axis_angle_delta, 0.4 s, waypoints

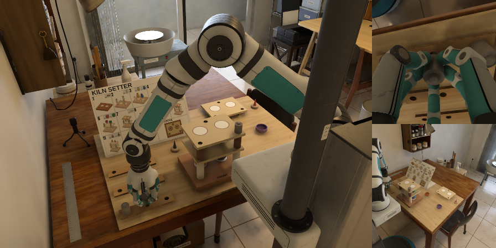R 346 445 57, 1 0 -100, 91 42 0, 22, tips 0 -20 146, 18 -6 146, 11 15 146, -11 15 146, -18 -6 146. Base. Camera -374 554 860, 77 -29 -57, -38 -93 -4

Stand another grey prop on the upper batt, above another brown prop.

position: 4.2 -9.0 12.9; rotation: -0.83 0.55 -0.07 0.2; gripper: 0.7; thumb: 0.0 1.4 -0.8; index: -2.1 0.7 -1.3; middle: -1.2 -1.7 -1.2; ring: 1.2 -1.6 -1.2; little: 2.0 0.6 -1.2
base: 0.0 0.0 0.0
